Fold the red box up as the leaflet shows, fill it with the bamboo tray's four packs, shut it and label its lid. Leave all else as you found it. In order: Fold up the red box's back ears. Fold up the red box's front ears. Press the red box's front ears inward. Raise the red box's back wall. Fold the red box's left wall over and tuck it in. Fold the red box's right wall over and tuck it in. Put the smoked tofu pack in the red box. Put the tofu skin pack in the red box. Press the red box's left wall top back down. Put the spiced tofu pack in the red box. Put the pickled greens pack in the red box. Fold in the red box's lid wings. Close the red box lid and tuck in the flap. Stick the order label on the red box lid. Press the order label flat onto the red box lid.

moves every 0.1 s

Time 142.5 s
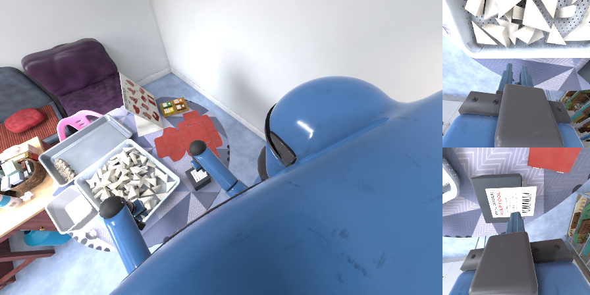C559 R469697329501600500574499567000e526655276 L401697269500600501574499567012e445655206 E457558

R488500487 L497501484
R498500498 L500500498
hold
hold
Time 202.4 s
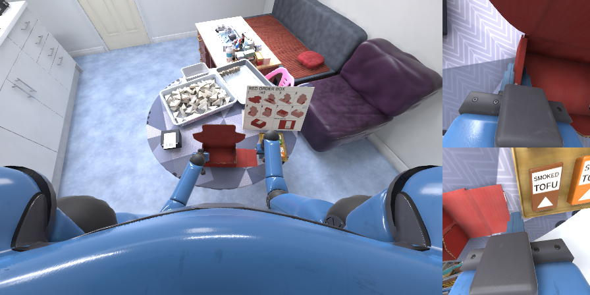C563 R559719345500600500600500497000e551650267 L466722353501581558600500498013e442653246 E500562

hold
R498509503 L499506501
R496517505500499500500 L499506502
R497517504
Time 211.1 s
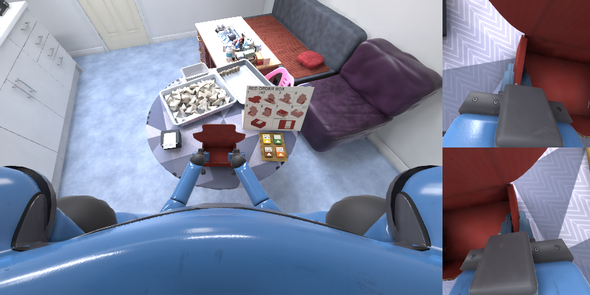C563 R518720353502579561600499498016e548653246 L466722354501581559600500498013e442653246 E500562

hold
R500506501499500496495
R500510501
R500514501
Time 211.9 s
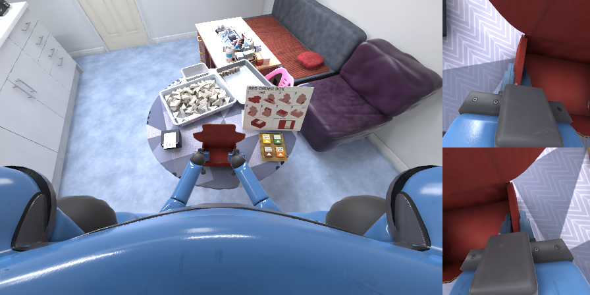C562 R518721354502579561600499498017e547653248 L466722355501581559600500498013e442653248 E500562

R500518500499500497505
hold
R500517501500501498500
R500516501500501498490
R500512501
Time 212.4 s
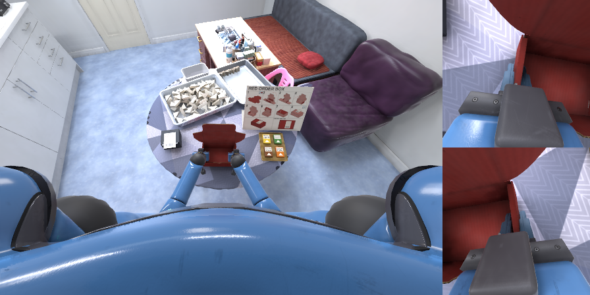C562 R518722354502580560600498499017e547653249 L466722355501581559600500498013e442653248 E500562

R500508501
R500505501500501497500
R500502501500501496500
hold
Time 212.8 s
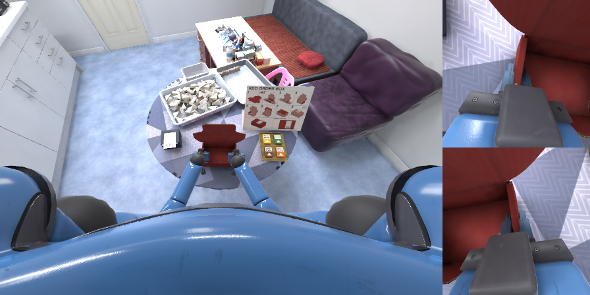C563 R518721353503580560600498498016e547653247 L466722354501581559600500498013e441653246 E500562

R500502501501500495500
R500504501
R500507501
R500509501501501497500
R500511501
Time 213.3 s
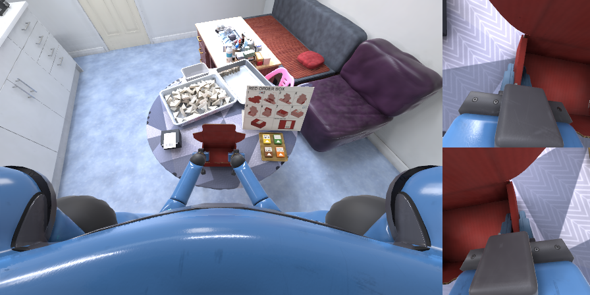C562 R518722353503580560600498498016e547653248 L466722354501581559600500498013e442653247 E500562

R500512501
hold
hold
R500513501501500497505
R500515501
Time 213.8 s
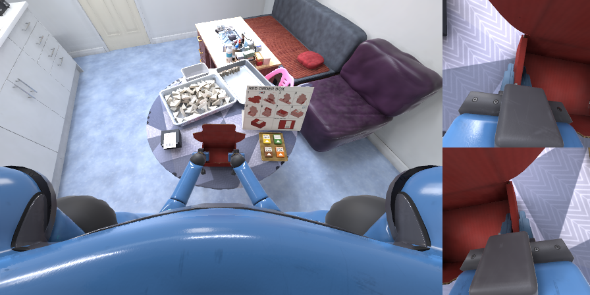C562 R518722354503580560600498498016e547653249 L466722355501581559600500498013e442653248 E500562

R500516501
R500517501501500498500
hold
R500518501
R500519501501501499500
hold
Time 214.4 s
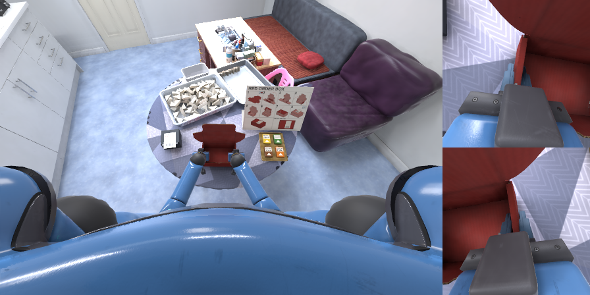C562 R518722354502581559600498498016e547653249 L466722355501581559600500498013e442653248 E500562

R500519501
hold
R499502503499500500500 L499502503499500500500
hold
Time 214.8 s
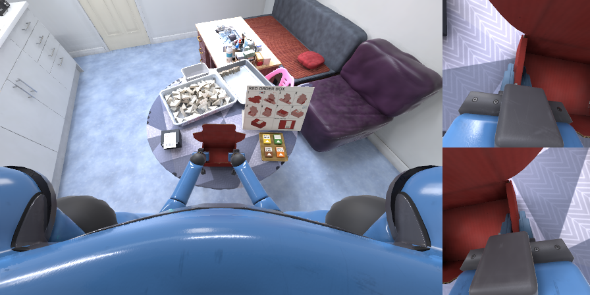C563 R518722353502582557600499498016e547653248 L466722354501581558600500498013e442653247 E500562

hold
R500502500502500499500 L500502500
hold
R500502500502500499490 L500502500500500500500
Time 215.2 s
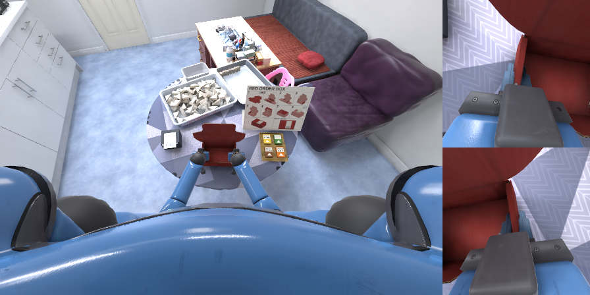C563 R518722353502582557600499498015e547653248 L466722355501581558600500498013e442653247 E500562

R501502501503500498500
R502501501505500497500
R502500501505500495500
R503501501505500494500 L501503500
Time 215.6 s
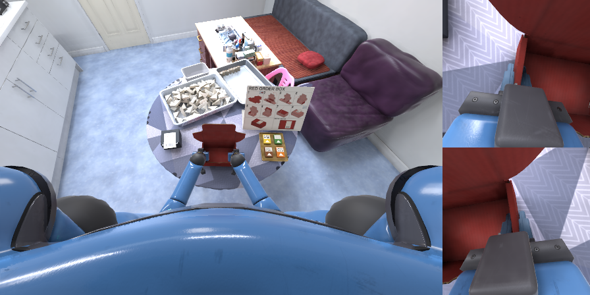C563 R518721353503581559600497498015e547653248 L466722355501581559600500498013e442653247 E500562

R503501502504500494500
hold
hold
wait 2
L501503500499500500540
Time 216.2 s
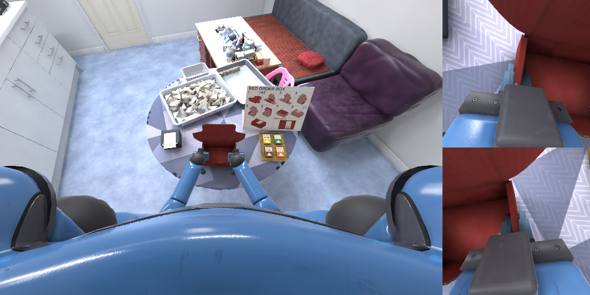C563 R518721353504581559600496498015e547653248 L466722354501581559600500498013e442653247 E500562

L501503500499500500540
L501503500499500500540
L500503500499500499540
L500503501500499500533
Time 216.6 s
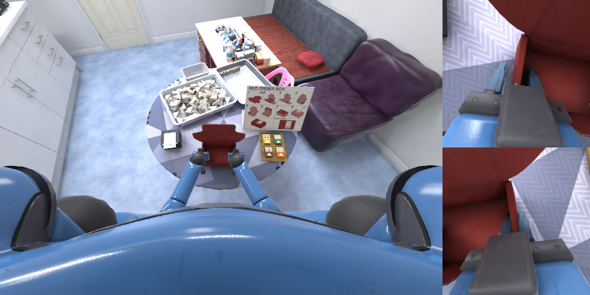C563 R518721353505580560600495498015e547653248 L466722354501581558600500498053e442653247 E500562

R502502502502500496500
L500503502500500500500
hold
L500499500500500500500
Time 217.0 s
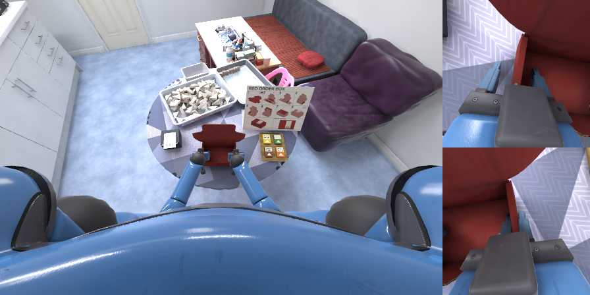C563 R518721353505580559600495498015e547653248 L466722354501582558600500498064e442653247 E500562

L500482494496500500500
L500465489492500500500
L498457486489500500500
L495459485487502500500
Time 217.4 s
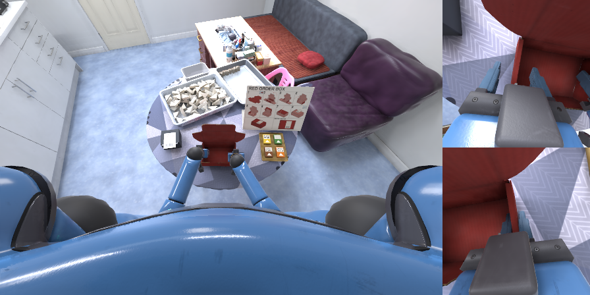C563 R518721353505580560600495499015e547653248 L465707349501588547600500498064e441653245 E500562

L490466488486506501500
L486475492487510501500
L484482495489513501500
L483487496491514501500
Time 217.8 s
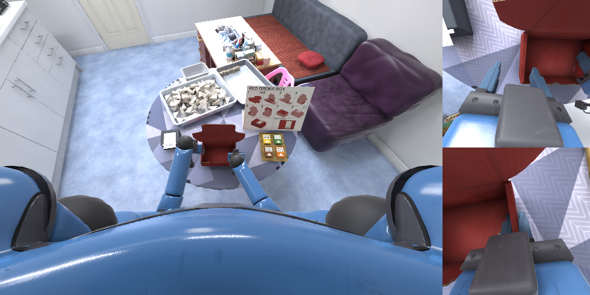C563 R518721353505580560600495499014e547653247 L459697345506595530598500482064e442653249 E500562

L482490497492514501500
L482492497492515500500
L482492498492515500500
L484493499493513501500
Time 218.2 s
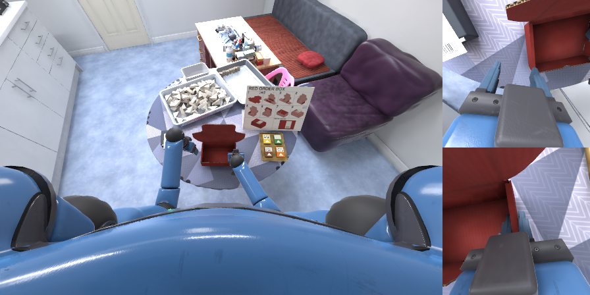C563 R518721353505580560600495499014e547653248 L451693344511598517592497461064e442653255 E500562

L490496499496507501500
L496499500498502501500
hold
L501500500500500500500
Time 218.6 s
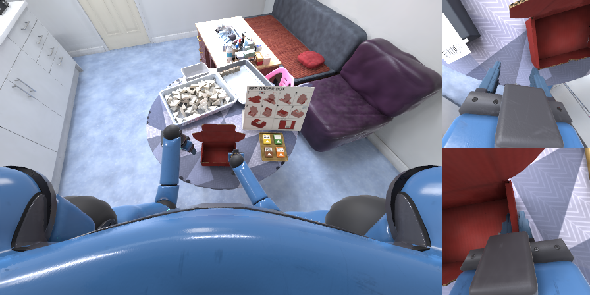C563 R518721353505580560600495499014e547653248 L449692343511598514590496457064e441652258 E500562

hold
L500500501
hold
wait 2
L499500500
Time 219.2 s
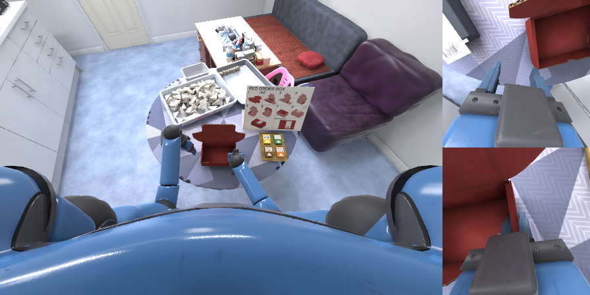C563 R518721353505580560600495499014e547653248 L449692343511598514590496457064e441652257 E500562

hold
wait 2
R502505500
R502507500502500496500
R502509500
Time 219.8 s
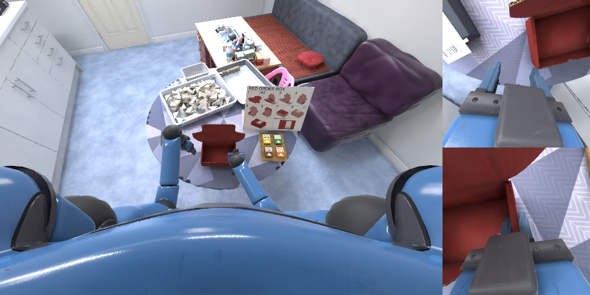C563 R518721353505580559600494499014e547653248 L449692343511598514590496457064e441652257 E500562

R502511500
R502513500
R502514499
hold
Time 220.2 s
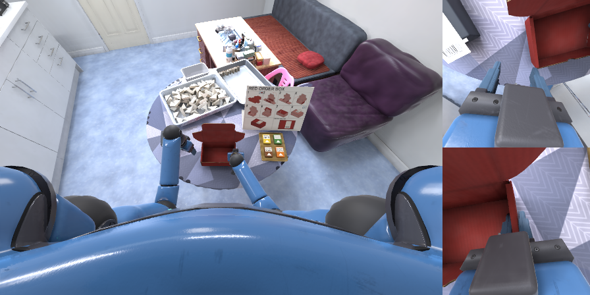C562 R518722354505581559600494499015e546653249 L449692344511598514590496457064e441652258 E500562

hold
hold
R502513499503501497505
R502514500
R502514500503500498500
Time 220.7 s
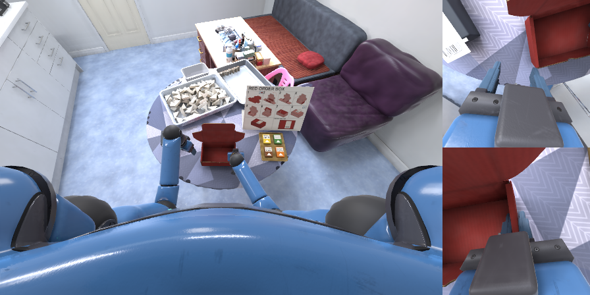C562 R518722354504581559600495499014e546653250 L449692344511598514590496457064e441652258 E500562

R502515500
R502516500503500498500
R501516499
R501517499503501499500
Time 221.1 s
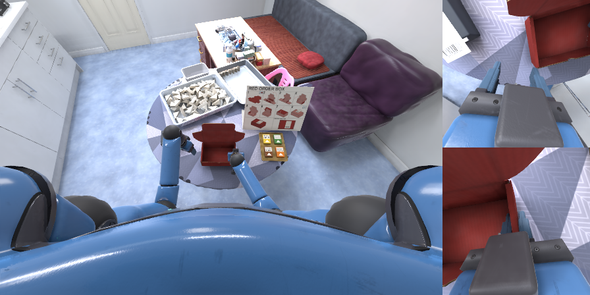C562 R518722354504581559600496499014e546653250 L449692344511598514590496457064e441652258 E500562

hold
R502518500
hold
hold
hold
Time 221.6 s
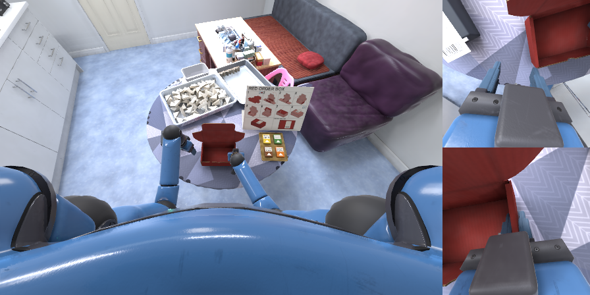C562 R518722355503581559600497499014e546653250 L449692344511598514590497457064e441652259 E500562

R502517500503500498540
R502517500503500498540
R502517500504501498540
R502517500504501498540
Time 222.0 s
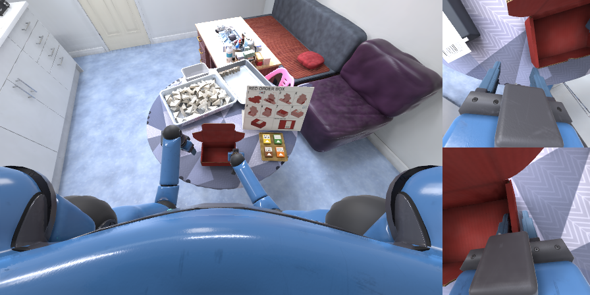C562 R518722354503581559600497500034e546653250 L449692344511598514590496457064e441652258 E500562

R502517500504501498530
R503516500
hold
hold
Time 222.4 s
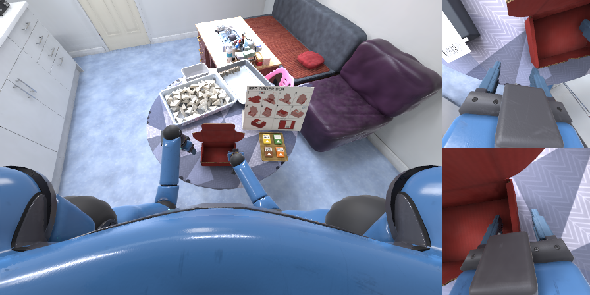C562 R518722354502581558600496501064e546653250 L449692344511598514590496457064e441652258 E500562

R503505498503502499500
R502485493499503501500
R502465491495502501500
R501452489492501502500
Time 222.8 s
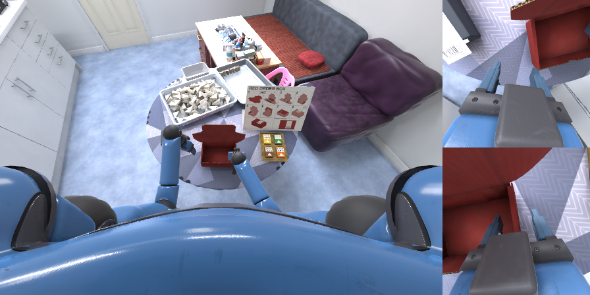C563 R518718350503584554600498499064e548653246 L449692343511598514590496457064e442652257 E500562

R507457487488501501500
R516466489485500501500
R526478495483500501500
R535489501482500500500
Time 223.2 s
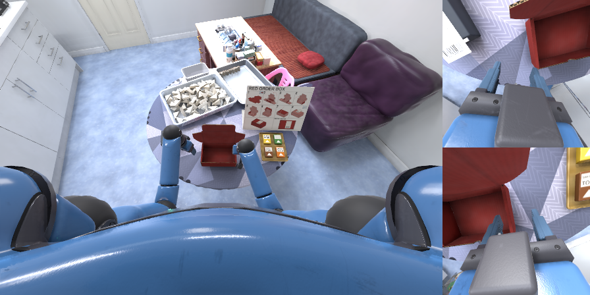C563 R525701346501594533600499499064e547653251 L449692343511598514590496457064e441652258 E500562

R542497505482500500500
R547501506483500500500
R548503506486500500500
R548506507489501500500
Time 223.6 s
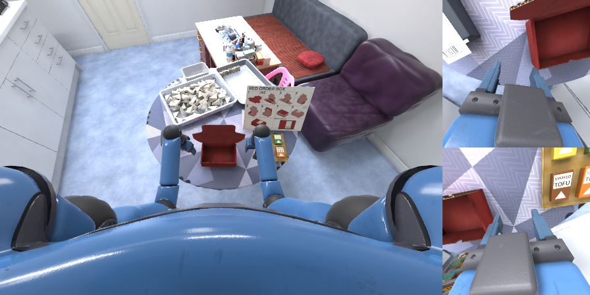C563 R542701348501599512600499499064e548651263 L449692343511598514590496457064e442652257 E500562

R548511509492501500500
R546514511
R545516511499500499500
R545517511
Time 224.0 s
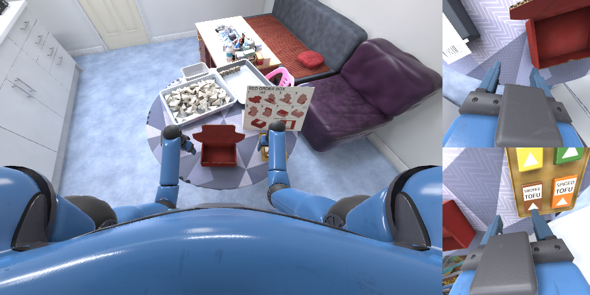C563 R565707352501600501600499498064e553648272 L449692343511598514590496457064e441652257 E500562

R535514509500500500500
R516506504
R504501501
hold
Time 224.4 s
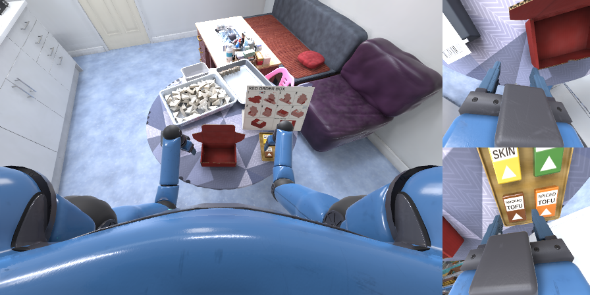C563 R574711355500600501600500498064e556647276 L449692343511598514590496457064e441652257 E500562

hold
hold
hold
hold
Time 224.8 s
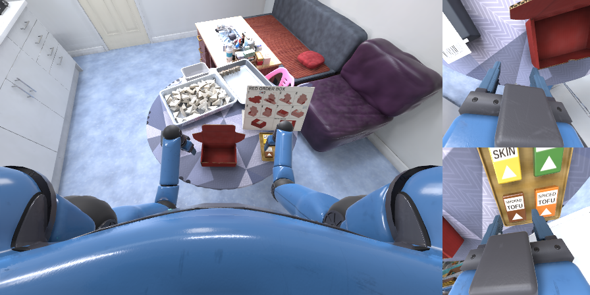C563 R575711355501600501600499498064e557647276 L449692343511598514590496457064e441652257 E500562

hold
R500499499
hold
hold
hold
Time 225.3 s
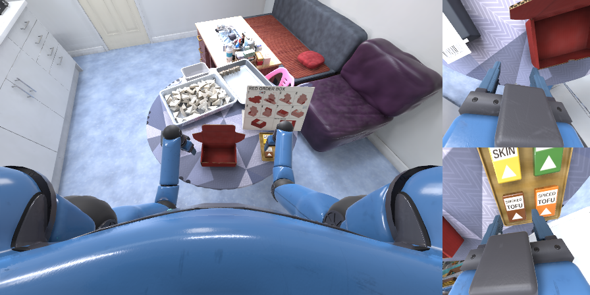C563 R575711354501600501600499498064e557647276 L449692343511598514590496457064e441652257 E500562

R499511500
R499522501
R499523500500499500500
R500519500
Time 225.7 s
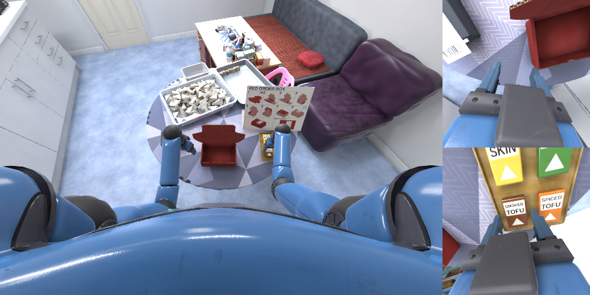C563 R574718355501600501600499499064e557647277 L449692343511598514590496457064e441652257 E500562

R500514500
R500508500
R500503500
hold
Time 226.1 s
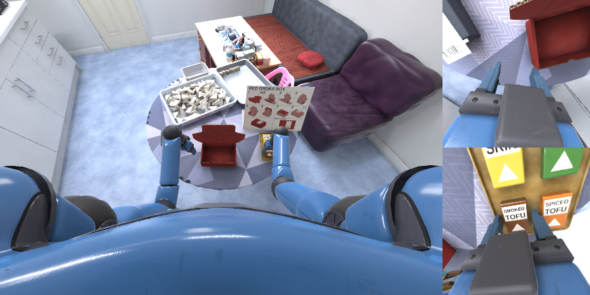C563 R574722355501600501600499499064e557646278 L449692343511598514590496457064e441652257 E500562

hold
R500499500500500500481
hold
R500500500
hold
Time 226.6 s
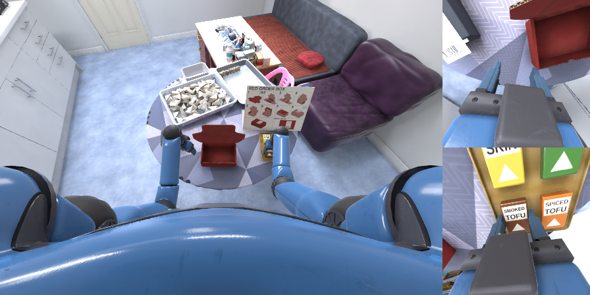C563 R574722355501600501600499499050e557646278 L449692343511598514590496457064e441652257 E500562

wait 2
R500497500
R499479500
R497461499
R486457495
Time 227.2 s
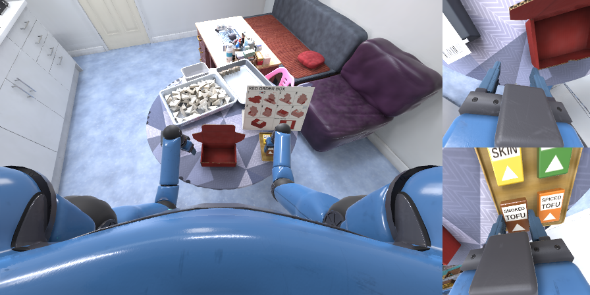C563 R574713355501600502600499499050e556647276 L449692343511598514590496457064e441652257 E500562

R474464491
R463475489
R456485487
R453491488
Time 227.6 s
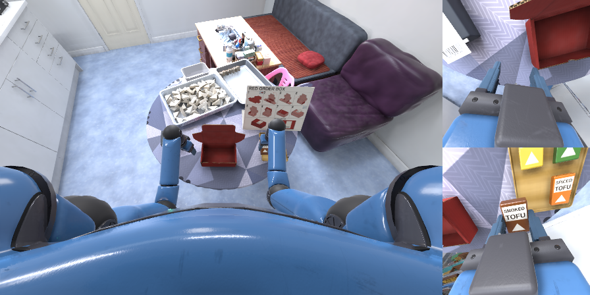C563 R559702350501600502600499499050e551649270 L449692343511598514590496457064e441652257 E500562

R452493490
R451496493
R451497496
R451499499
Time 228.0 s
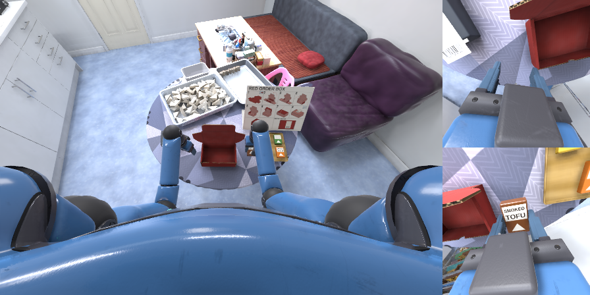C563 R538700347501600501600499499050e546650268 L449692343511598514590496457064e441652257 E500562

R450499501
R450500501
R451500501
R451499501
